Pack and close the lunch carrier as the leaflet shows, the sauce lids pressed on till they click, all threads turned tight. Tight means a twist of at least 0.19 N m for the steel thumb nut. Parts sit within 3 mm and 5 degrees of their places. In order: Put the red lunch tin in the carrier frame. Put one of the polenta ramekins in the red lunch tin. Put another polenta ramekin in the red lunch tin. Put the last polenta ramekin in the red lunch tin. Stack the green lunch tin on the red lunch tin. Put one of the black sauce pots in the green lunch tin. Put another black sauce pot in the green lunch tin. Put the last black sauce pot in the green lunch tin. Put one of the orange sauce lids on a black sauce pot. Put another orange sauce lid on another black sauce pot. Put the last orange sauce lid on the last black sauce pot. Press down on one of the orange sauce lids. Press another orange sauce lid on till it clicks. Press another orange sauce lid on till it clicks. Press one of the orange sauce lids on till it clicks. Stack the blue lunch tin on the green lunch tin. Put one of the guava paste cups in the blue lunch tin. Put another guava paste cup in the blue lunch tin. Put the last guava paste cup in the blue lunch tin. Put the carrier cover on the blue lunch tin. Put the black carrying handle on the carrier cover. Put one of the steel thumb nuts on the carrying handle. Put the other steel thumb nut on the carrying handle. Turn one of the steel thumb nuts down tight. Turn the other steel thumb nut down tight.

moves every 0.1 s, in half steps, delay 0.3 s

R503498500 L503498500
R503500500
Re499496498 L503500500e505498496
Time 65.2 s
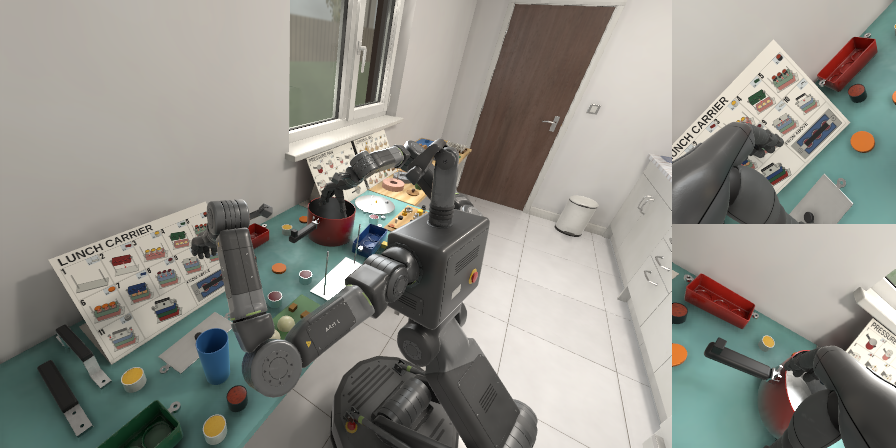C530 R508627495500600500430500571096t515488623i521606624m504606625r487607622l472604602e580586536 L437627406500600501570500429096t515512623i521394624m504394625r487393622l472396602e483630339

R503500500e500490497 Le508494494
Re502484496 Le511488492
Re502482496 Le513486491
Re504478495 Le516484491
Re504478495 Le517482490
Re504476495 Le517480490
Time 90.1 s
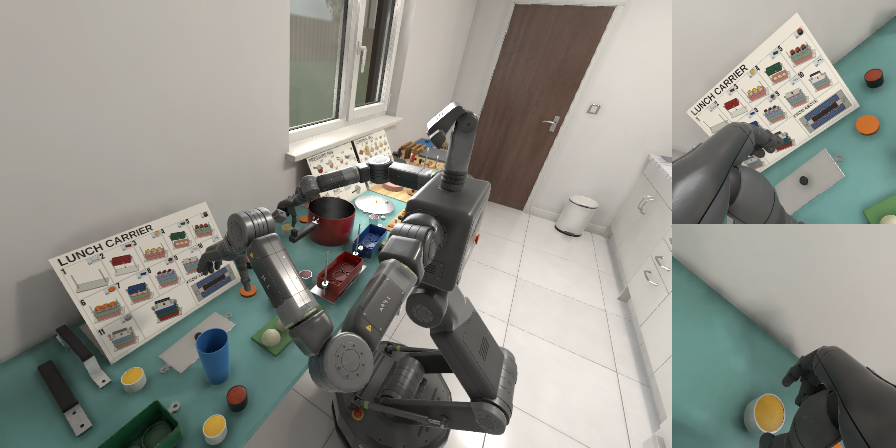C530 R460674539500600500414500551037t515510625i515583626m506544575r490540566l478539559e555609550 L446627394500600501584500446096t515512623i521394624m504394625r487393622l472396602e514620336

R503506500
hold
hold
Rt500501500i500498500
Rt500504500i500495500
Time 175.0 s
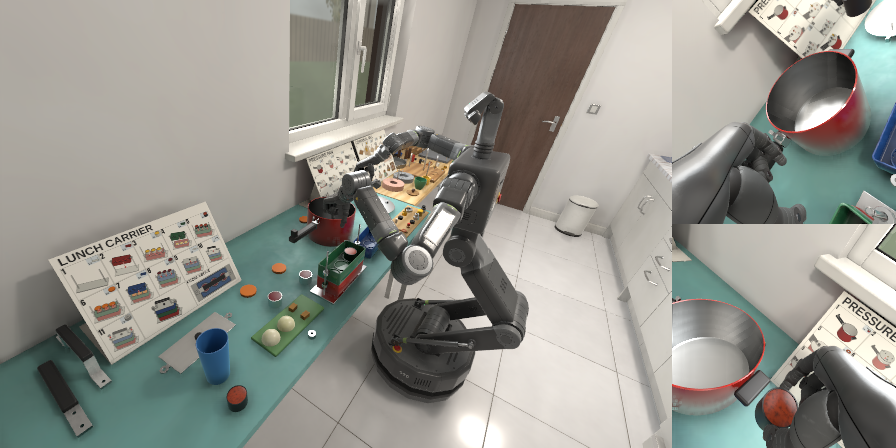C530 R542632569495598480403500523025t515519624i516573625m506545563r490542556l478542551e615590637 L513639495500600500553500415031t515485624i515421626m506456574r490460566l479461559e566628422

R542494409499486498500
R534504428500490500500
R527512445498492501500
R517514470498494501500
hold
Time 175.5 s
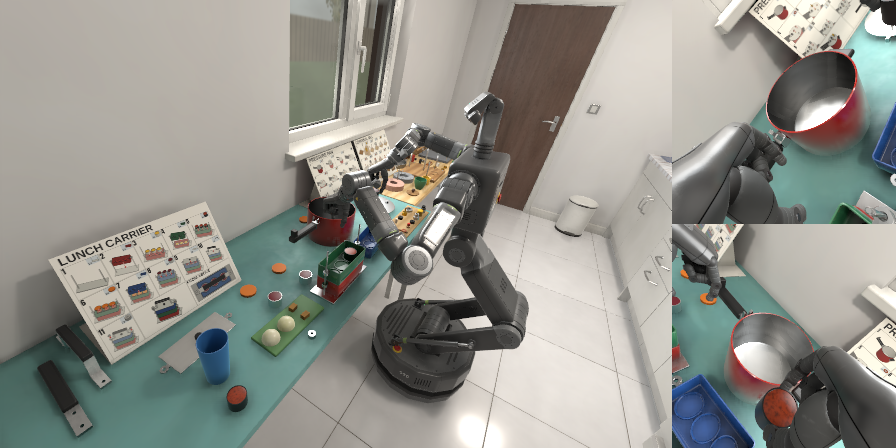C530 R552629546499598480400500509025t515519624i516573625m506545563r490542556l478542551e607587628 L513639495500600500553500415031t515485624i515421626m506456574r490460566l479461559e566628422

hold
R501498502
hold
B500502500
B501508500
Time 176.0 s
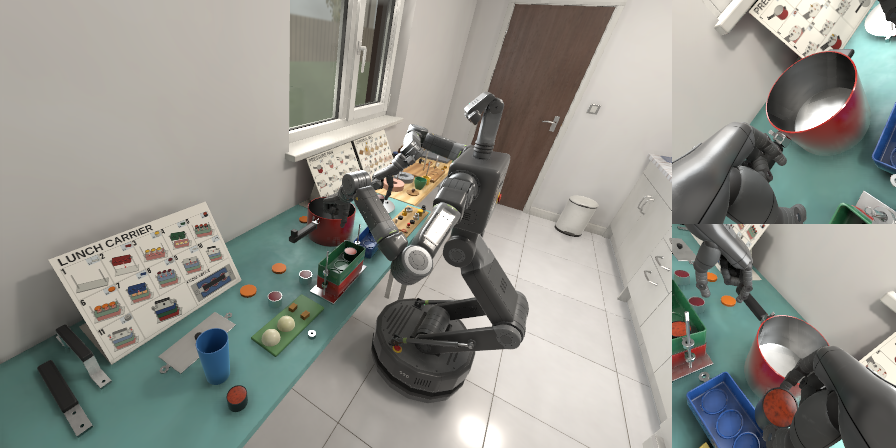C530 R556632538499598479400500505025t515519624i516573625m506545563r490542556l478542551e604587624 L513639495500600500553500415031t515485624i515421626m506456574r490460566l479461559e566628422

B503517500
B505526500
B506535501
B507542501
B508547501
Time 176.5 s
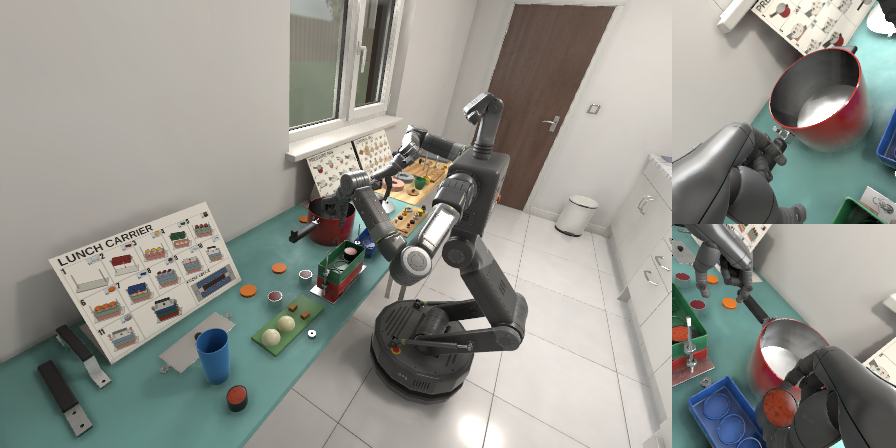C530 R554631535498598479400499505025t515519624i516573625m506545563r490542556l478542551e601587621 L511639492500600499553500415031t515485624i515421626m506456574r490460566l479461559e564628419

B509551500
B510554501
B510557501
B510558501
B509557500
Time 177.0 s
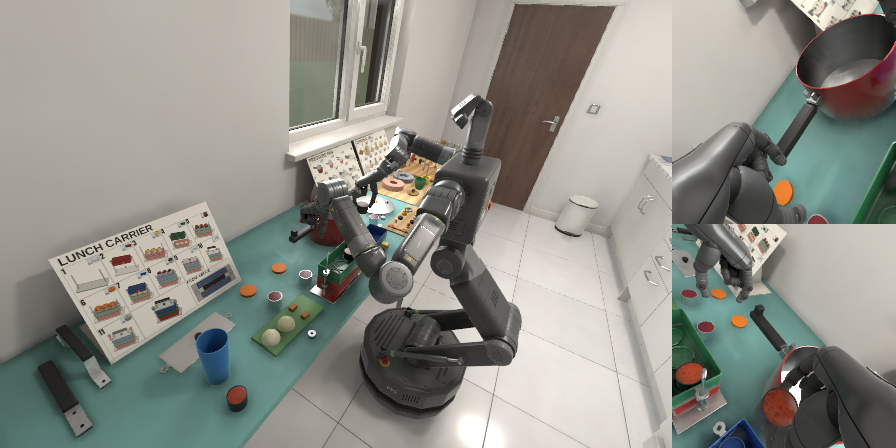C530 R536632515499598479400500504025t515519624i516573625m506545563r490542556l478542551e585587603 L493639473500600500553500415031t515485624i515421626m506456574r490460566l479461559e548629402

B509554501
B509549501
Rt502515497i501485497r500501500 B508544501
B506538500
B505531500
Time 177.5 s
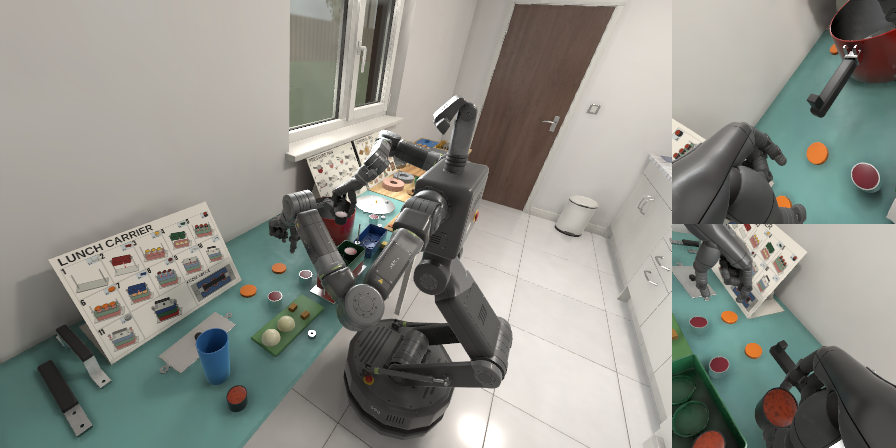C530 R513632490499598479400500504025t515519624i516573625m506545563r490542556l478542551e560587577 L470639447500600500553500415031t515485624i515421626m506456574r490460566l479461559e523628374

B504522500
B502513500
hold
hold
hold
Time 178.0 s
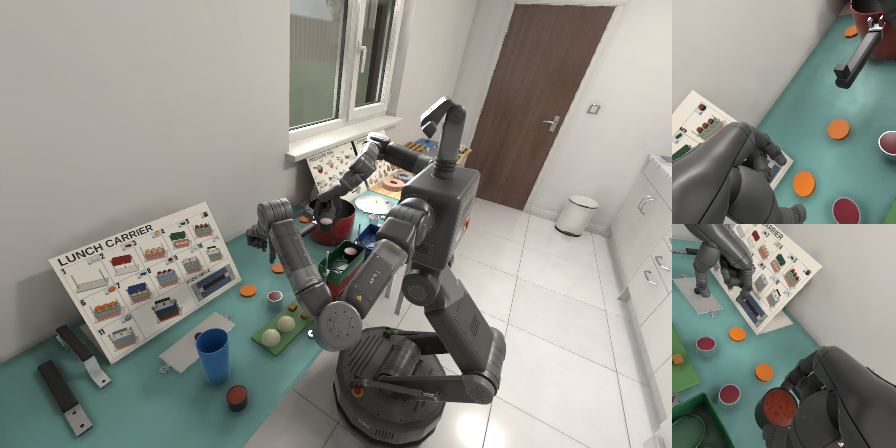C530 R502632479499598479400500504025t516519624i515573625m506545563r490543556l478542551e551588566 L460639436500600500553500415031t515485624i515421626m506456574r490460566l479461559e514628364

hold
hold
hold
hold
hold
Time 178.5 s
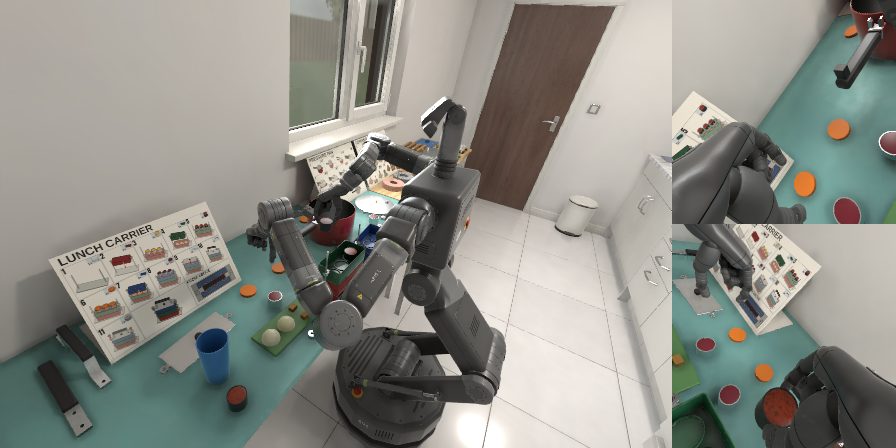C530 R503632479499598479400500504025t516519624i515573625m506545563r490543556l478542551e550588565 L460639436500600500553500415031t515485624i515421626m506456574r490460566l479461559e513628363

hold
hold
R503500498t500514498
R510506483500496500500
R517516463500492500500
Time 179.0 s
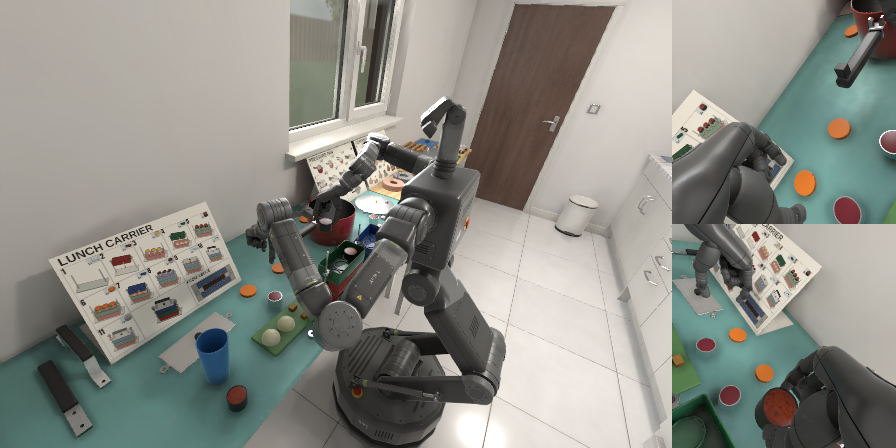C530 R503632479499598479400500504025t516519624i515573625m506545563r490543556l478542551e550587565 L460639436500600500553500415031t515485624i515421626m506456574r490460566l479461559e513628363

R527530438500486500500
R533538423500482500500
R533542423500480500500
R530542433500482500500
R523542453500486500500
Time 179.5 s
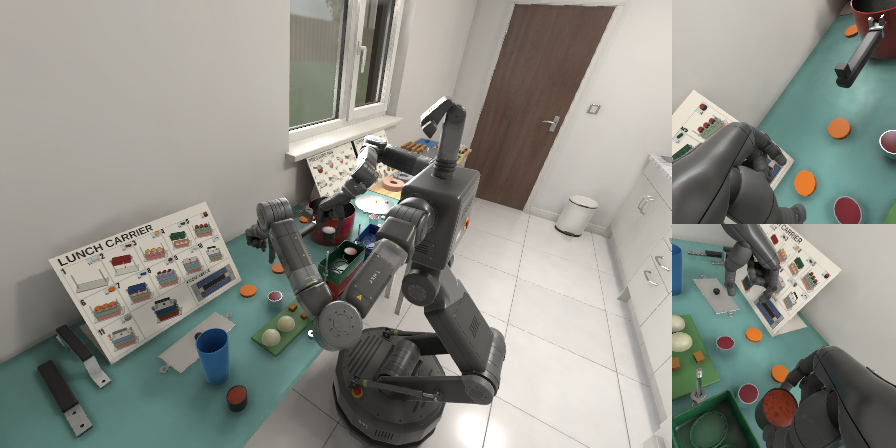C530 R507637469501598479400500496025t515519624i515573625m506545563r490543556l478542551e546589560 L460639436500600500553500415031t515485624i515421626m506456574r490460566l479461559e513628363

R516534471498490501500
R508520487
hold
R501498502
hold
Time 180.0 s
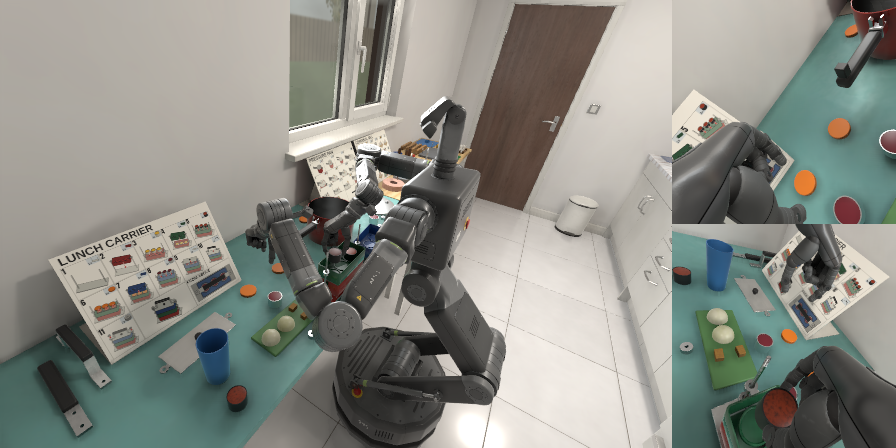C530 R512647455503598480401500483025t515518624i515573625m506545563r490543556l478542551e541595550 L460639436500600500553500415031t515485624i515421626m506456574r490460566l479461559e513628363

R501500502
R501510502e499528498
R501522502e500554497
R501534502e502568496
R501542502e505568496
R501542502e508568497
R501532502t500515497e509560496
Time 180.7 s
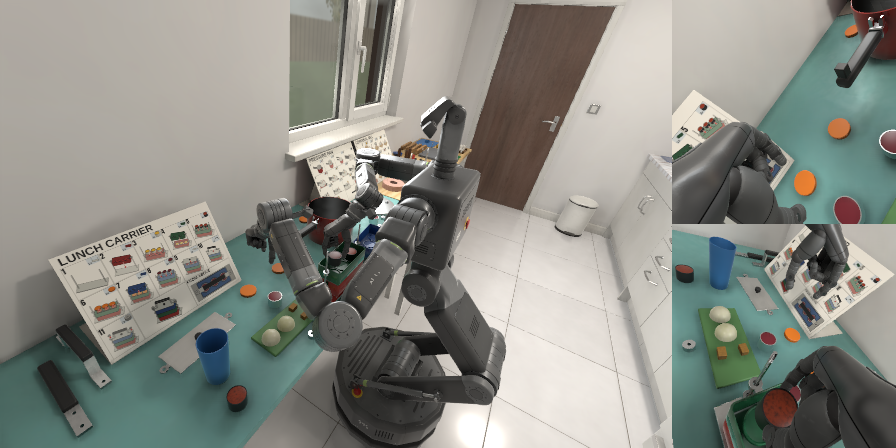C530 R512650455503598479401500483025t515518624i515573625m506545563r490543556l478542551e541601549 L460639436500600500553500415031t515485624i515421626m506456574r490460566l479461559e513628363

R501524502e508544494
R501518502
R501514502
R503510500e504520495
hold
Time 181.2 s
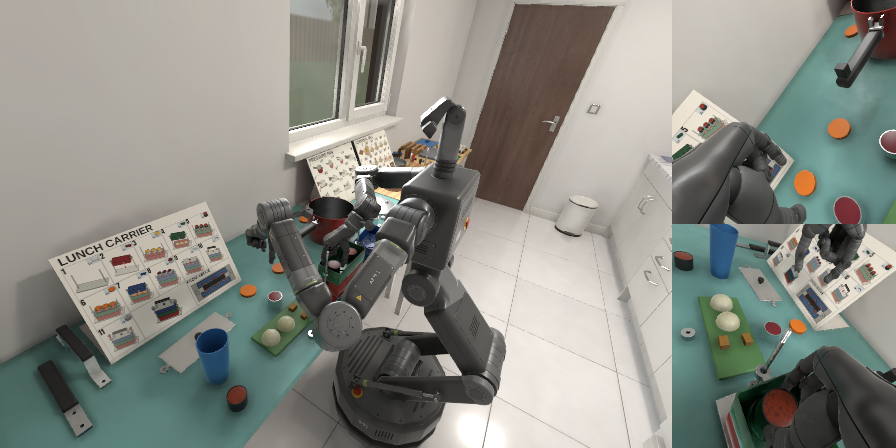C530 R512660455503598479401500483025t515519624i515573625m506545563r490543556l478542551e543618549 L460639436500600500553500415031t515485624i515421626m506456574r490460566l479461559e513628363

R501500502
hold
hold
Rt500511498i501489498 L506502481t500503500i500497500
Rt500504500i500496500 L511506457t500504500i500496500
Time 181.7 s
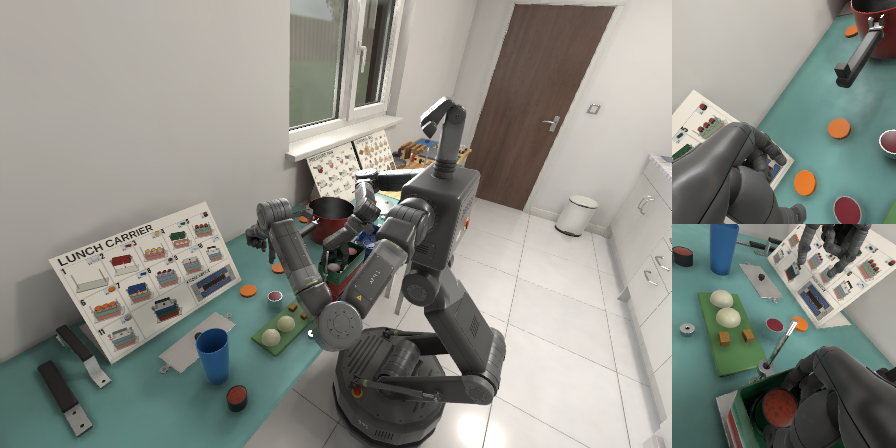C530 R512662455503598479401500483025t515519624i515573625m506545563r490543556l478542551e544621549 L460639436500600500553500415031t515485624i515421626m506456574r490460566l479461559e513628363

Rt500499500i500501500 L516512431
R503496500t500499500i500501500 L522516412500502500500
R503486500t500498500i500502500 L523518403
R501472502t500498500i500502500 L524518401
R500462503t500497500i500503500 L523516403497502500500e557520490
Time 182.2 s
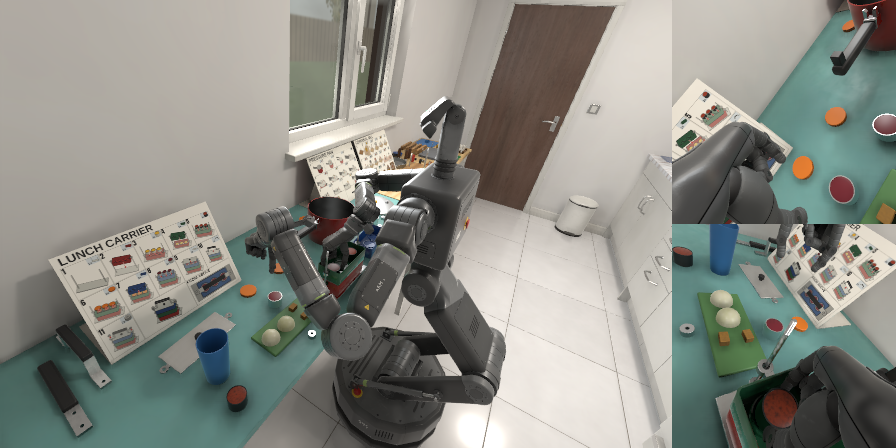C530 R512662455503598479401500483028t514517625i515575626m506545563r490543556l478542551e544621549 L463642422500600500553500415036t515489624i515418626m506456574r490460566l479461559e522639363

R499460506t500498500m500499503r500499502l500499501 L523518403e561500478
R493460520502504499500m500499507r500500504l500499504 L522518402499502498500e562486469
R484464539503508500500m500498508r500499504l500499503e501460522 L522518402499502498500e562480469
R471472561503512500500t500501500m500499507r500497504l501499505e508448538 L519516401e551478475
R462482580503516500500m500500505r500498504l501499504 L516516401499502498500e545476477
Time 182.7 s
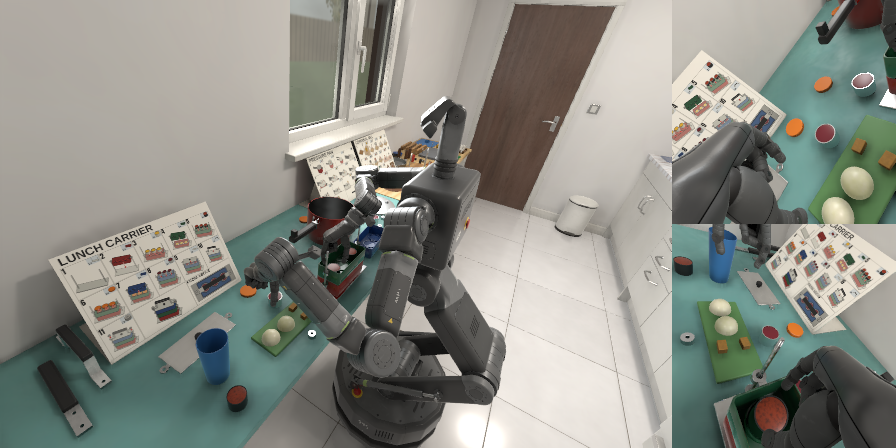C530 R512654456503598480401500484032t514514625i515578626m506544565r490542558l478541552e543616550 L469647396500600500552500415037t515489624i515418626m506456574r490460566l479461559e539644360

R464490596504520499500r500498504l500500503 L512518402500504500500e536474478
R473492605507522500500m500501502r500500502l500500502 L506516401e521478485
R489488610507524500500r500500502 L499516401497502500500e502480489
R506484610507526500500r500500502 L486516406
R522480608509528498500l501500501 L455518426
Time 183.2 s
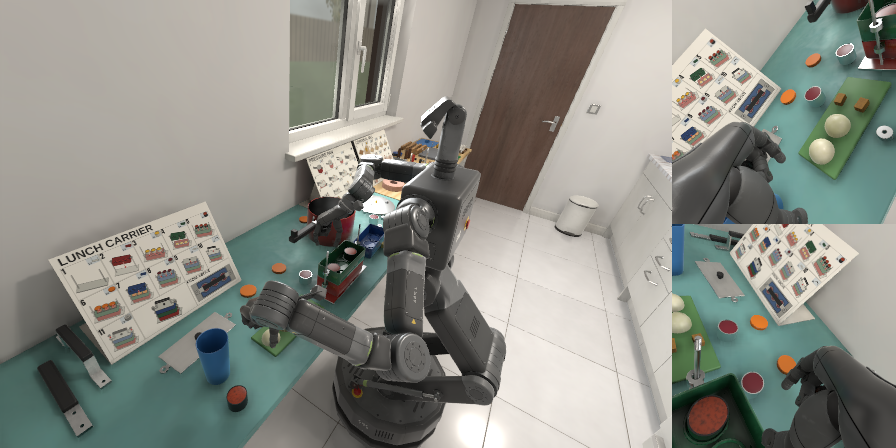C530 R504649477500599484400500500031t514515625i515578626m506543573r490540564l478540558e548607563 L473652369500600501550501413037t515489624i515418626m506456574r490460566l479461559e550638354

R533478605509528498500 L430524449
R540476602509528498500l501499501 L435542473497502500500
R546476600508526497500 L457560489
R552474598508526497500 L478560497
R554474597508526497500 L491546502
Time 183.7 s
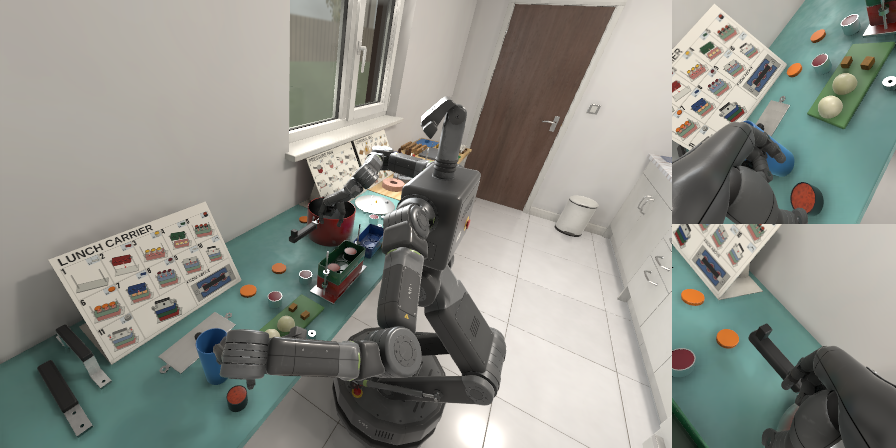C530 R508645503497599490402500522031t514515625i515578626m506544574r490540566l479540559e558603577 L463658352500600501549500413037t515489624i515418626m506456574r490460566l479461559e542633353

R556476596508524497500 L497524502
R554480594506522495500 L500508503
R551484589506520495500
R543490582505516496500
R535502564503512498500
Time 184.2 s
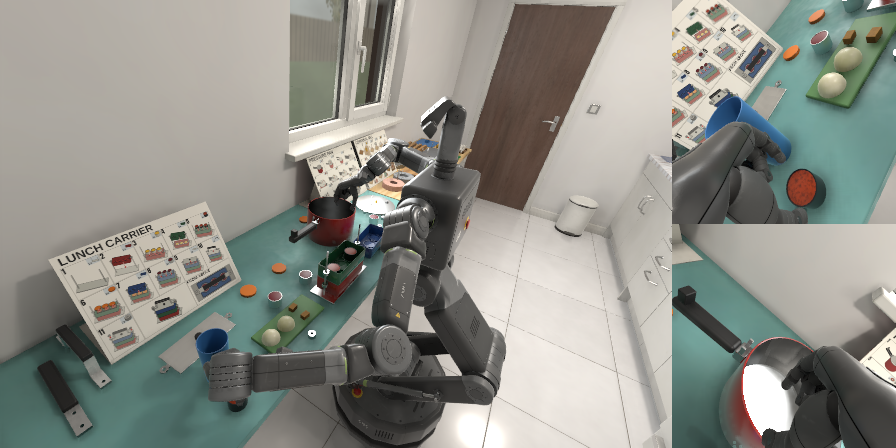C530 R522638529498600497410500544031t514515625i515578626m506544574r490540566l479539560e576597591 L459670350500600500549500413037t515489624i515418626m506456574r490460566l479461559e538634354

R525512544502508499500
R512510523502504499500
hold
R500500503
hold
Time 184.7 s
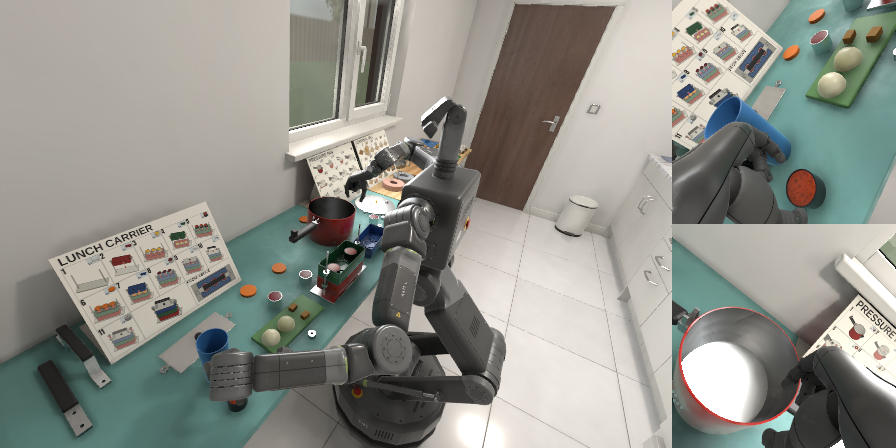C530 R532638545500600500416500554031t514515625i515578626m506544574r490540566l479539560e595597599 L459670351500600500549500413037t515489624i515418626m506456574r490460566l479461559e538634354

hold
hold
R498500504 L500498503
hold
hold
R500500503
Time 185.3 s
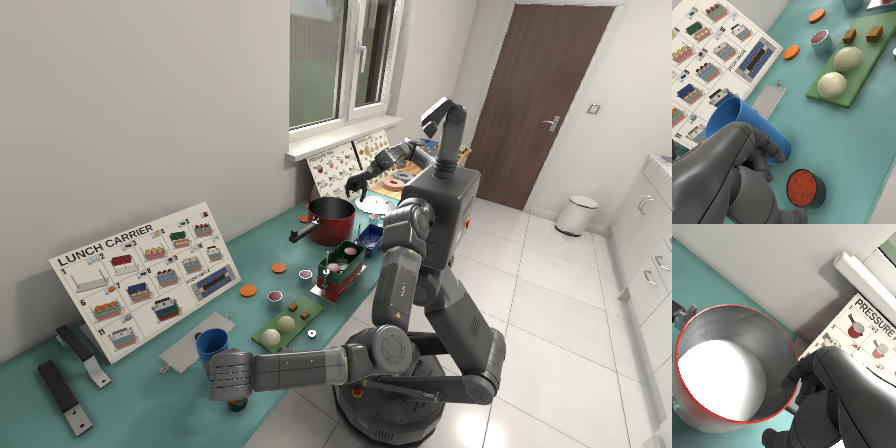C530 R532639546500600500416500554031t514515625i515578626m506544574r490540566l479539560e596597599 L459670351500600500549500413037t515489624i515418626m506456574r490460566l479461559e538634354

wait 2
L501508502501502502500
L501520502
L501530502
L501530502
L501526502
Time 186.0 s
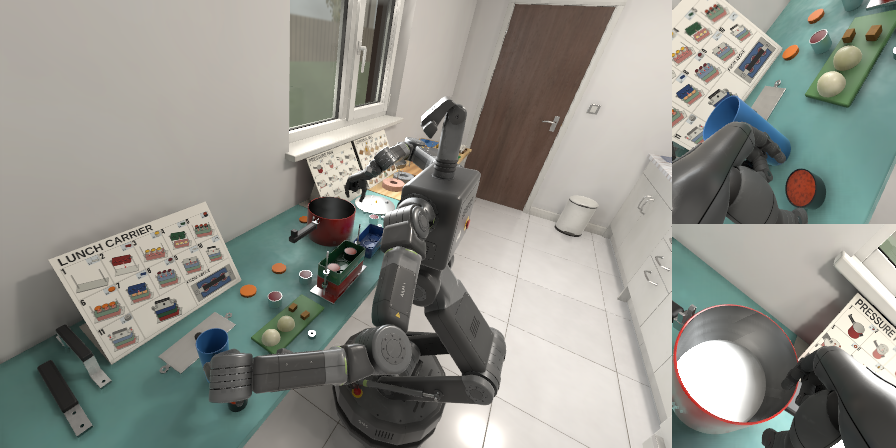C530 R531639546500600500416500554031t514515625i515578626m506544574r490540566l479539560e596597599 L459671351500600500548500412037t515489624i515418626m506456574r490460566l479461559e538634354

L500518503
L500508503
hold
hold
Lt500496500i500502500
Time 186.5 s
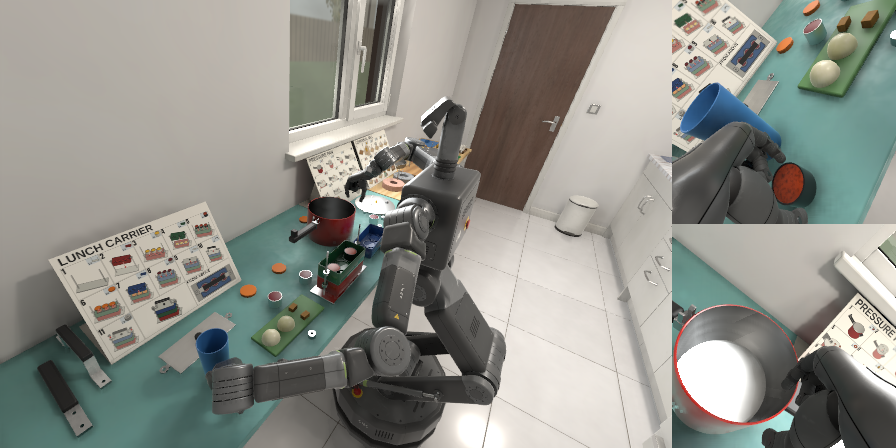C530 R531639546500600500416500554031t514515625i515578626m506544574r490540566l479539560e596597599 L459678351500600500548500412037t515489624i515418626m506456574r490460566l479461559e538636355

Lt500494500i500505500
hold
Lt500496500i500505500
Lt500497500i500505500
Lt500497500i500505500
Lt500501500i500501500
Lt501495499i501506499m500500499
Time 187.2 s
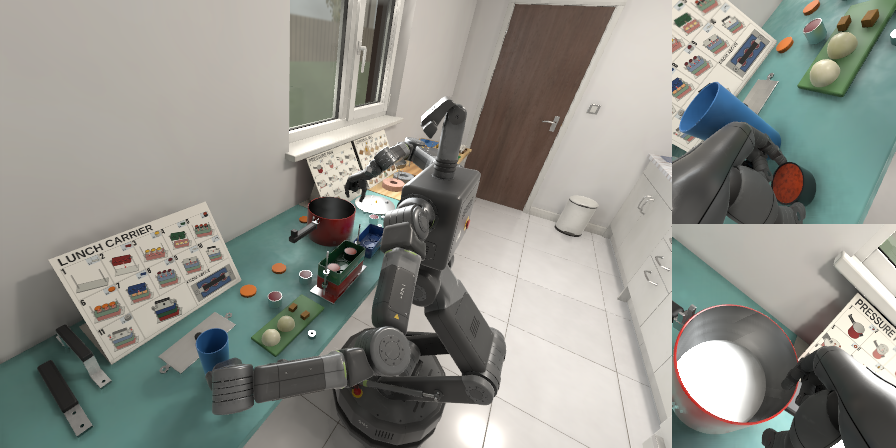C530 R531639546500600500416500554031t514515625i515578626m506544574r490540566l479539560e596597599 L459678351499600500548500412028t515483624i515423626m506456574r490460566l479461559e538637355

Lt501490499i501511498m500500497r500500497l500500498
Lt501485498i501514497l501500497
L501496502m500500497r500500497
L501486502t501485497i502515497m500500497r500500497l501499498
L500472503m500500497r500500497l500500498e500486493
L500456503500504500500m500500497l500500498
L500444503500508500500m500500497r500500497l500500498
L500436503500510500500
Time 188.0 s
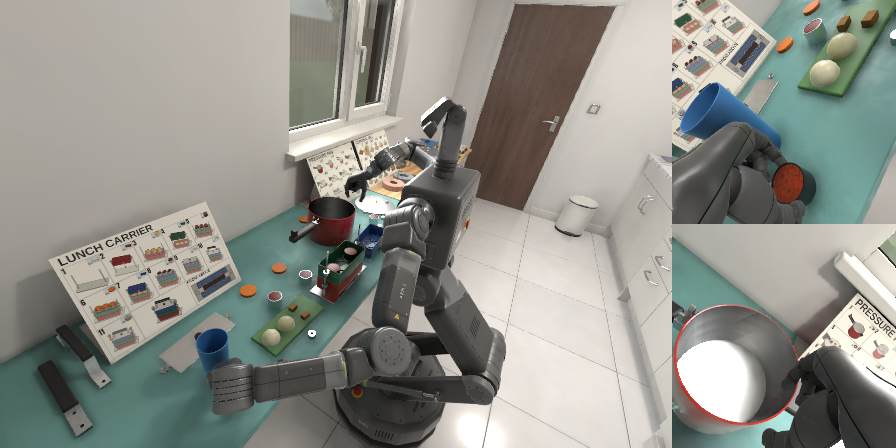C530 R531639546500600500416500554031t514515625i515578626m506544574r490540566l479539560e596597599 L459678350499600500548500412025t515481624i515426625m506456570r490460562l479460556e538636355

L500432503499512498500m500500497r500499497l500499498
L501426504499516498500
L503424510500518500500
L509426528500520500500m500499498r499499499l500499498e490466490
L515434551500522500500e501466487
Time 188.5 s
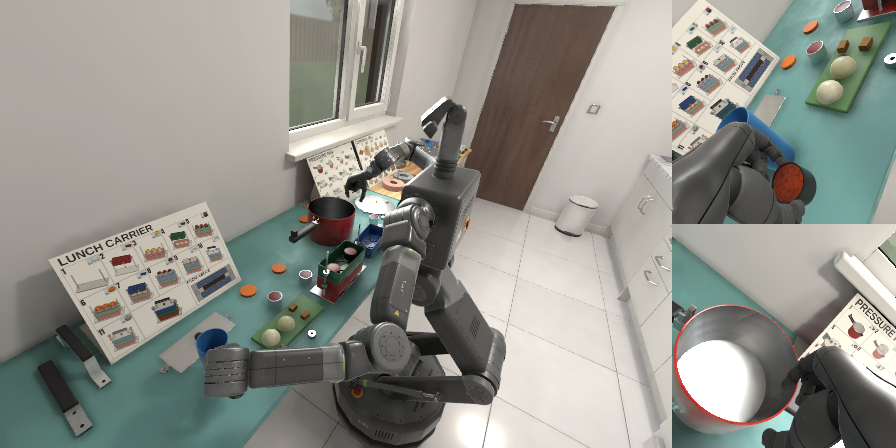C530 R531639546500600500416500554031t514515625i515578626m506544574r490540566l479539560e596597599 L459662351500600500541500409024t515481624i515426625m506456565r490459558l479460553e534629353

L521450572502524499500e504482492
L524468587502526499500r500499499e508490494
L528480599500528500500e510490493
L528484606500532500500e505492496
L532484611502534499500e493494500
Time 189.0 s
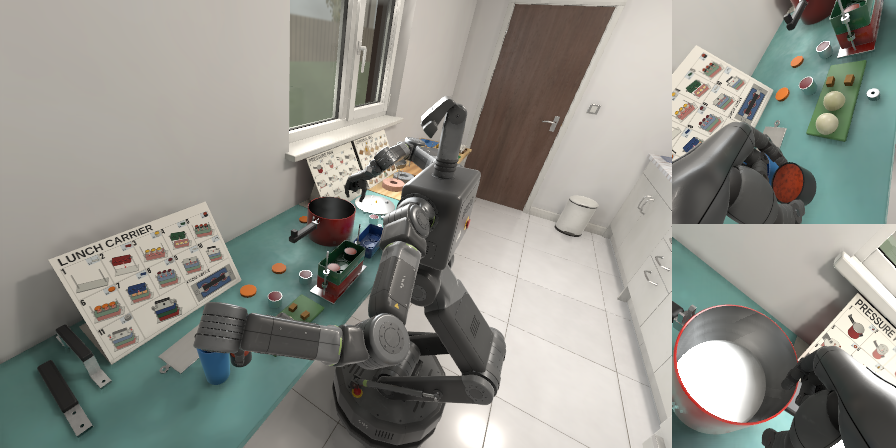C530 R531639546500600500416500554031t514515625i515578626m506544574r490540566l479539560e596597599 L462646360499600500524500403025t515481624i515426625m506455563r490458557l478458551e534623351

L532484611502536499500
L532484611502536499500
L529482610502536499500
L530482612502538499500
L530484612502538499500e458462506
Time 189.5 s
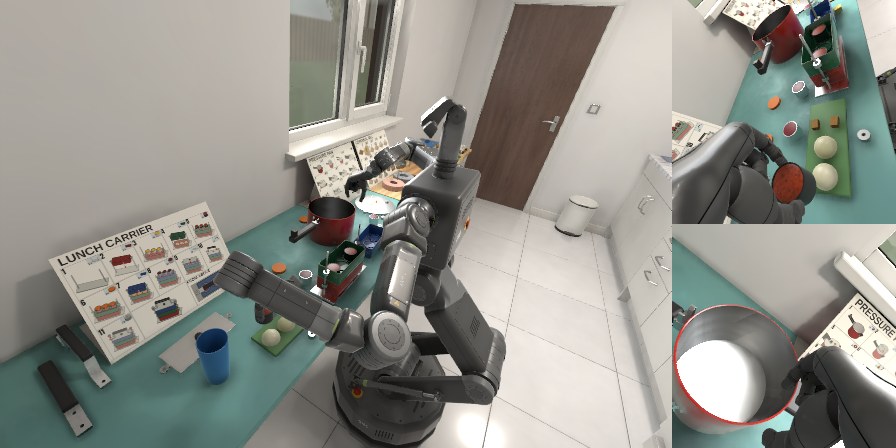C530 R531639546500600500416500554031t514515625i515578626m506544574r490540566l479539560e596597599 L470642390500600500491500400025t515481624i515426625m506455563r490458556l478458551e532620351

L532484611503538500500
L531484609503538500500
L530482612501538502500
L531482609500536500500
L531482609502536499500
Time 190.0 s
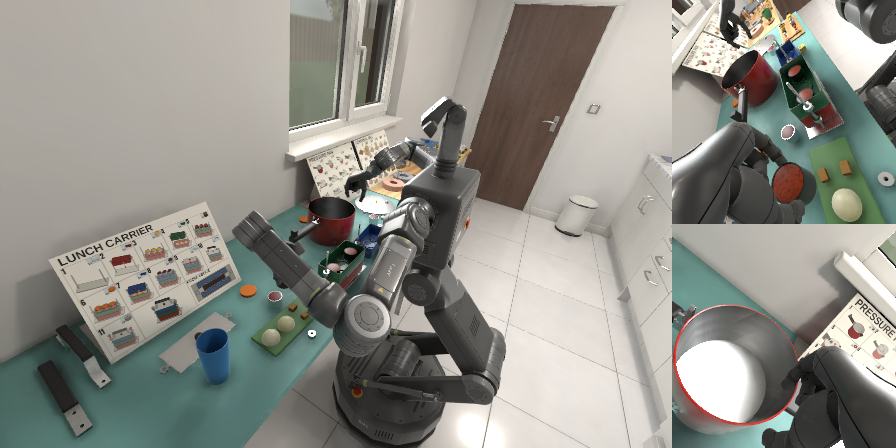C530 R531639546500600500416500554031t514515625i515578626m506544574r490540566l479539560e596597599 L477638416500600500461500408025t515481624i515426625m506455563r490458556l478458551e523613352

L533482609503536500500
L546486603503534500500
L560488592503532500500e445436568
L580490575503532500500
L596494559503530500500
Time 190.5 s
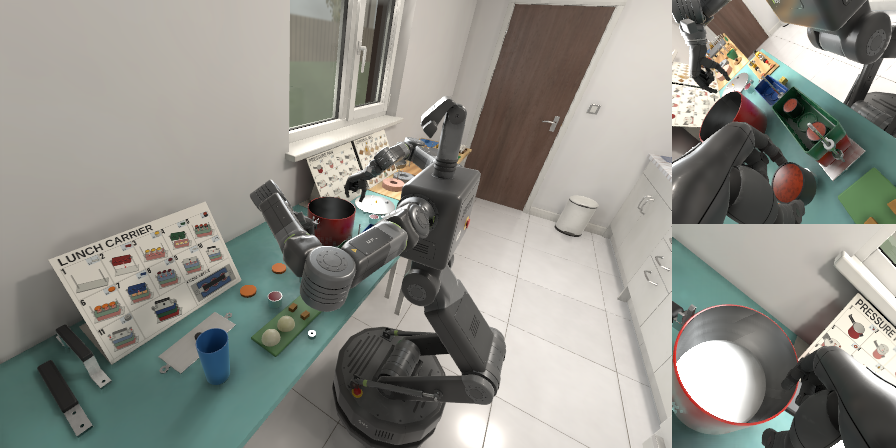C530 R531639546500600500416500554031t514515625i515578626m506544574r490540566l479539560e596597599 L487633447500600500430500429025t515481624i515426625m506455563r490458556l478458551e501587367

L602502547503528500500
L601514540500528500500
L581538529500524500500
L554558520502520499500
L528562511503514498500
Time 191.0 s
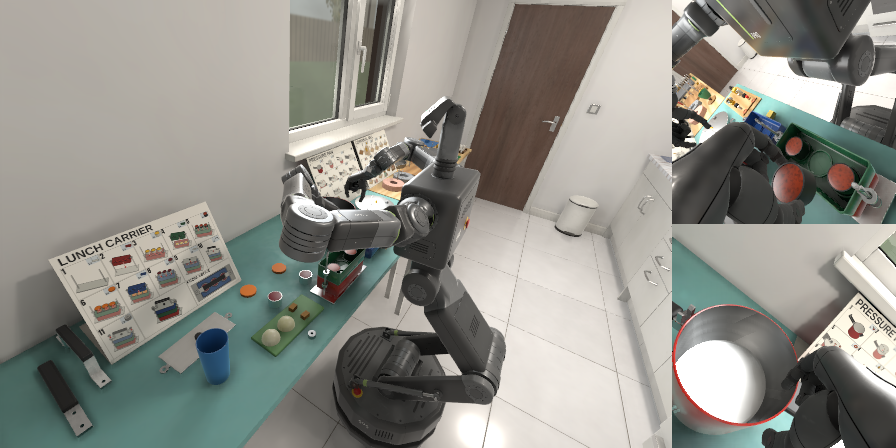C530 R531639546500600500416500554031t514515625i515578626m506544574r490540566l479539560e596597599 L507633463500600500414500449025t515481624i515426625m506455563r490458556l478458551e493577378

L510550503503510500500
L501528502
L500508500
hold
hold
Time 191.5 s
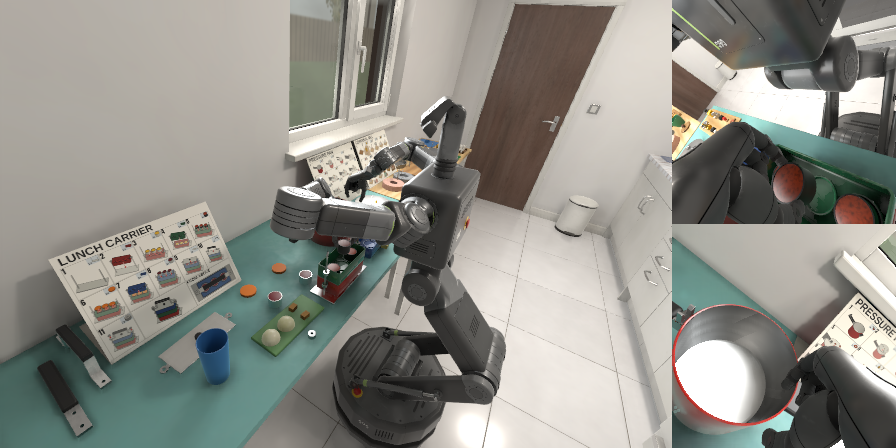C530 R531639546500600500416500554031t514515625i515578626m506544574r490540566l479539560e596597599 L520647467500600500406500465025t515481624i515426625m506455563r490458556l478458551e486576390

hold
hold
L502498499
hold
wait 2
L502500503
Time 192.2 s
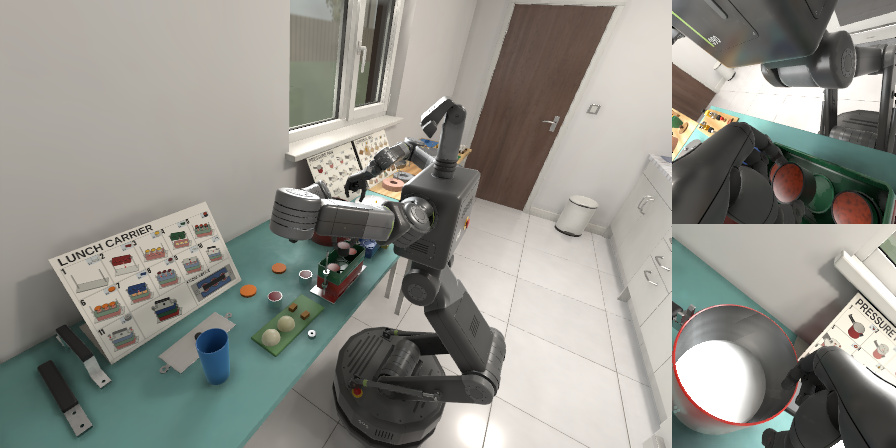C530 R531639546500600500416500554031t514515625i515578626m506544574r490540566l479539560e596597599 L520647467500600500406500465025t515481624i515426625m506455563r490458556l478458551e486576390

L504504505
L504512502e497496510
L503522500e497492512
L502534499e495494516
L502544499e491502522
L502542499e491500522
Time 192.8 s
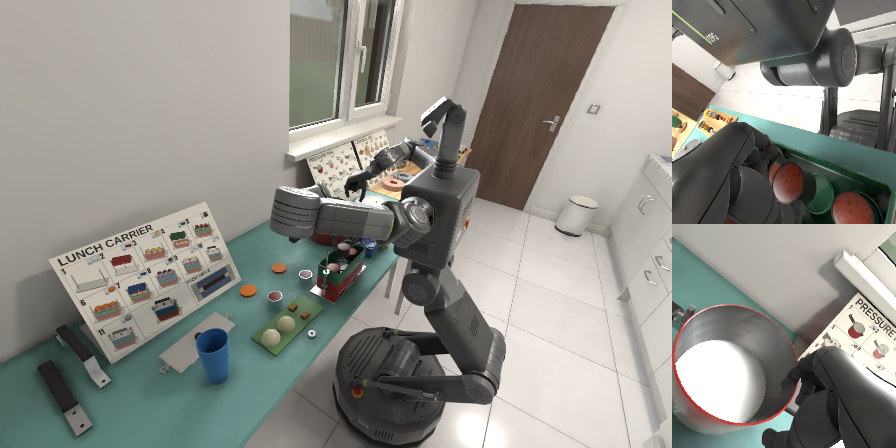C530 R531639546500600500416500554031t514515625i515578626m506544574r490540566l479539560e596597599 L520650468500600500406500465025t515481624i515426625m506455563r490458556l478458551e486575392

L500534500e493492525
L500526500e495494516
L502518499500500500500
L502514499
L502510499
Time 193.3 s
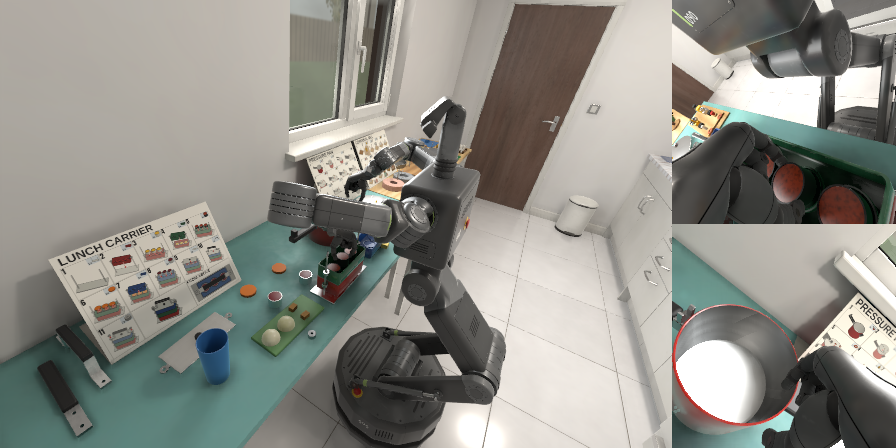C530 R531639546500600500416500554031t514515625i515578626m506544574r490540566l479539560e596597599 L520660468500600500406500465025t515481624i515426625m506455563r490458556l478458551e484574396

hold
hold
R489486508498500501500t500498500i500503500 Lt500489498i501511498
R473472517497498502500t500492500i500508500 Lt500496500i500504500
R447472532494496502500 Lt500501500i500499500
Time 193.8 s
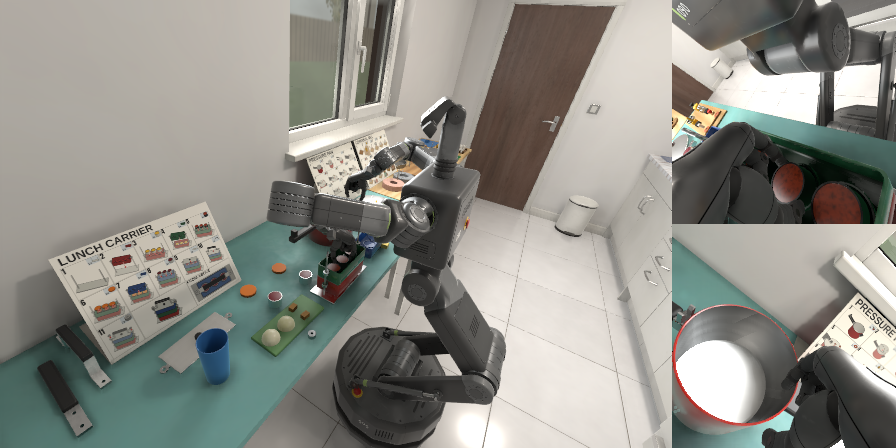C530 R531639546500600500416500554031t514515625i515578626m506544574r490540566l479539560e596597599 L520663468500600500406500465025t515481624i515426625m506455563r490458556l478458551e483575398

R424484546492492503500 L503498500t500501500i500499500
R412496552490490507500t501498500 L502488499t500501500i500498500
R412504552489490508500 L500476500t500502500i500498500
R412516552489490508500 L500464500i500498500
R414526548489490508500 L499460498500498500500m500500501
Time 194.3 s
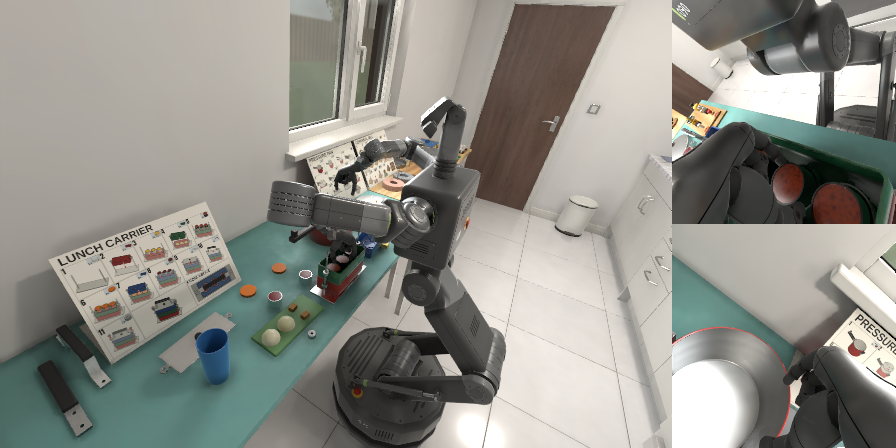C530 R518634554498600495414501551042t514507625i515586626m506544574r490540566l479539560e597596599 L520662468500600500406500465028t515483624i515424625m506455563r490458556l478458551e483575398

R416538544489490508500 L491456492500490500500i500499500m500501505r500502503l500501501
R418544541488490507500 L479452485499480498500t500501500i500499500m500500506r500502506l500502505
R426550537488490507500 L467454475500472500500m500500506r500502505l500502504
R432552533489490508500 L459458471498466501500m500500506l501501506
R442550526490492507500 L457464469498464501500m500501505r500500502
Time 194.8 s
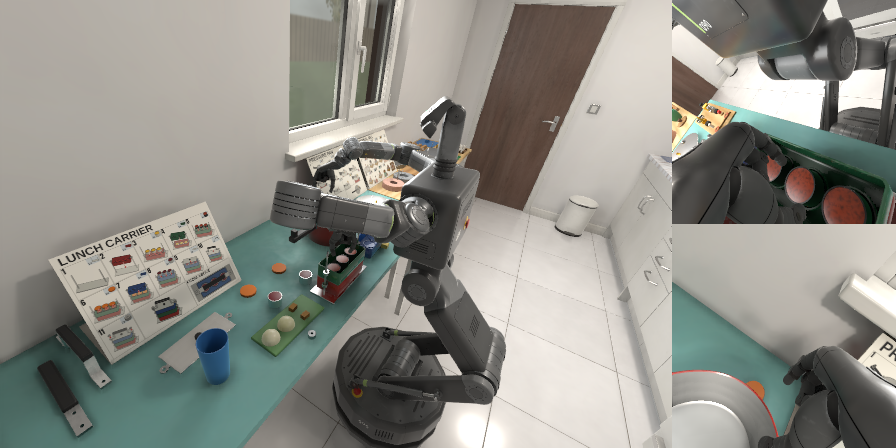C530 R492642567493598482409501541043t515507625i515586626m506544574r490540566l479539560e591604597 L518651467500600500409500458030t515485624i515422625m506456567r490459559l478459552e488572389

R448546521490492507500 L459470471498464501500r500500502l501500504
R455552513489492506500 L460472472500464500500m500500502r500500502l500500502
R465560503489492506500 L464474474500464500500r500500502
R492564489491494504500 L464476474498464501500r500500502l500500501
R516562481492494503500 L464478474498464501500r500500502
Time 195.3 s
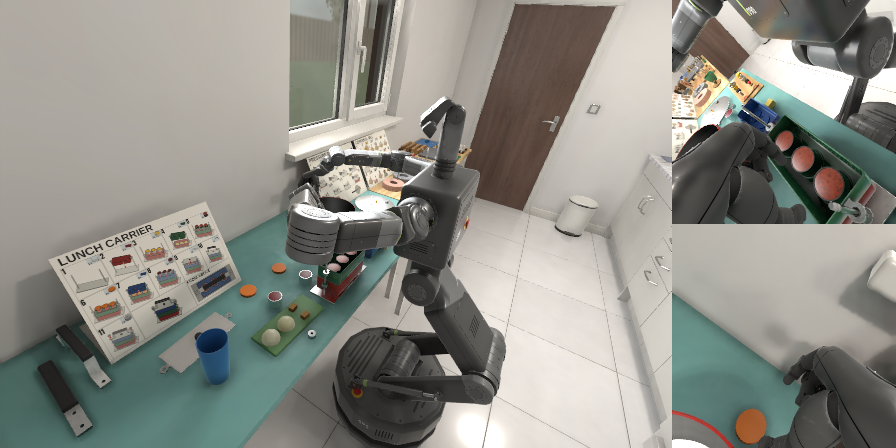C530 R477655574491595472406501534043t515507625i515586626m506544574r490540566l479539560e582613593 L506642459500600500427500431031t515485624i515422625m506457574r490460563l479461559e499580370

R521556485494496502500 L464480474498464501500
R512550493495496504500 L464484474498464501500
R505540496 L460490472498464501500
R502528499498498501500 L458498474500462500500
R503514500 L461510474500462500500
